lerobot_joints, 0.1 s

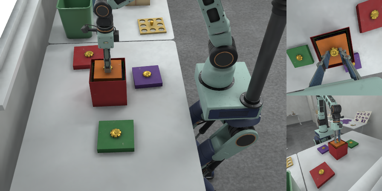R joints 6 17 -1 105 -2 56 -7, 486 -63 979, 3 -3 -100, 2 -100 4, 37. Torso joints 305. Base. Camera 385 997 1857, -3 -70 -71, -100 5 0
{"j1.pos": 6.3, "j2.pos": 16.6, "j3.pos": -0.7, "j4.pos": 105.5, "j5.pos": -1.9, "j6.pos": 55.9, "j7.pos": -7.3, "grip.pos": 27, "t1.pos": 305.3, "forward.pos": 0.0, "left.pos": 0.0, "turn_left.pos": 0.0}

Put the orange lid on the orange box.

{"j1.pos": 6.3, "j2.pos": 16.8, "j3.pos": -0.7, "j4.pos": 105.5, "j5.pos": -1.9, "j6.pos": 55.6, "j7.pos": -7.3, "grip.pos": 26, "t1.pos": 305.3, "forward.pos": 0.0, "left.pos": 0.0, "turn_left.pos": 0.0}
